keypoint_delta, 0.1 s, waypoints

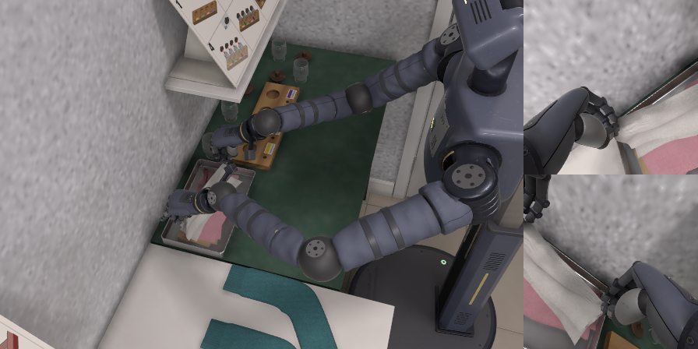R -180 1260 1041, -20 98 5, -95 -21 22, 0, tips 15 33 123, 21 46 124, 4 44 124, -13 47 122, -28 49 109. L -273 1261 852, -19 98 7, 91 21 -36, 0, tips 17 -41 122, 21 -57 123, 4 -47 126, -12 -47 121, -27 -89 109. Base. Camera 1372, -4 79 61, 100 5 0

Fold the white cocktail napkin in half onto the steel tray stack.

R501500500502500499494498501t501507498i500495498m500499500r500500500l500501500 L502500499497499502497498502t499497499m500504498r500499500l500499500 B500500500
